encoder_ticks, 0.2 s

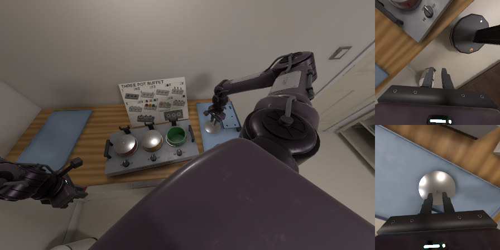R joints 82 83 -125 86 -47 2 13, 336 -539 68, 0 0 -100, 99 -17 0, 24. L joints 100 45 -115 110 -71 1 -113, 438 193 217, 0 0 -100, -100 -7 0, 20. Torso joints 923. Base. Head -45 55. Camera 106 -53 763, 40 -40 -82, -71 -71 0
2986,2995,627,3022,1510,2072,2200,24,3186,2564,743,3298,1242,2054,762,20,923,0,0,2048,1536,2675

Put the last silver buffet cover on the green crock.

2953,2967,618,2997,1549,2084,2211,24,3186,2563,743,3297,1242,2055,761,20,923,0,0,2048,1537,2675
